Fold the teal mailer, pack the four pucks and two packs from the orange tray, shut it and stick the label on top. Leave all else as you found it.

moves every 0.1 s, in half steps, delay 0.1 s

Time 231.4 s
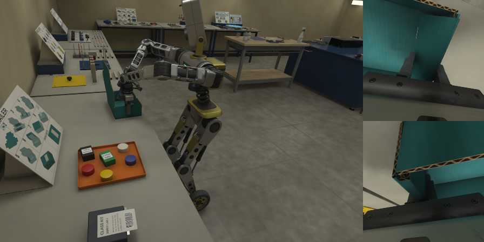C530 R404672610456588481543502410009e445594684 L432670559499600494543495410037e483586521

R504528500 L499526484473498513500
L496522494481500520490
L496518496486500524490
L496516500489500526490e502492501
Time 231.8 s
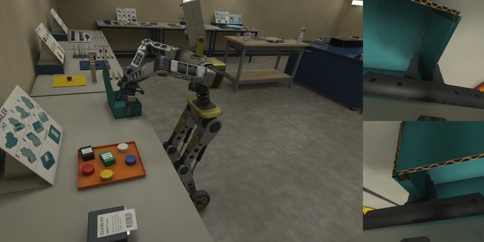C530 R404672610456588481543502410009e445594684 L431671555485597481544489411018e483581523

L495512502492500529491e504492497
Re492502485 L495510502494500530495e503496495
L496508500493502528500e502504492
R504528502 L496506498494502526494
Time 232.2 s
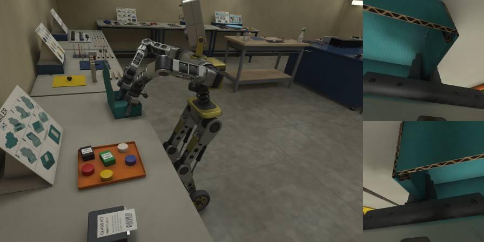C530 R404672610456588481543502410009e445594684 L430672555464591481543498410012e485580518

L498504499495500515497
L498504499497498505497
hold
hold
